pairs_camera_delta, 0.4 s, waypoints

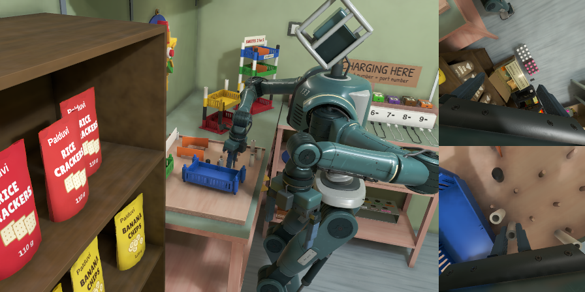R 47 74 1537, -18 86 48, 53 -33 78, 18. L 161 196 876, -7 90 43, 64 37 -67, 110. Base. Camera 1580, 7 -90 -42

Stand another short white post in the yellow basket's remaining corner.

R: position x=+1 y=-41 z=+2 rotation rx=+0.4 ry=-1.6 rz=-0.8 grip=-11 | base forward=+0 left=+0 turn_left=+0.0
